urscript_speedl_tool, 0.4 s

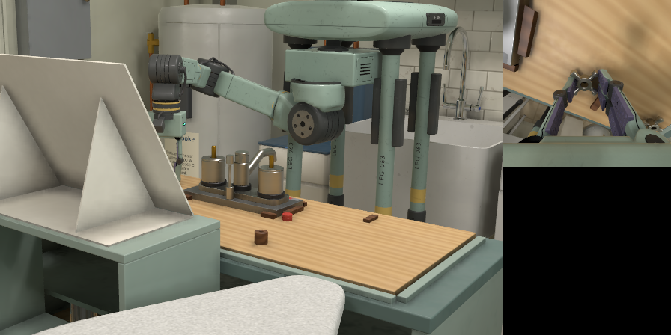R -193 378 1601, 0 100 0, -99 0 14, 37. Camera 412, 0 22 98, 100 -2 0

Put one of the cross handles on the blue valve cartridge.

speedl(in_tool([0.019, -0.025, -0.111, 0.00, 0.00, -0.11]), a=5)
rq_move(194)
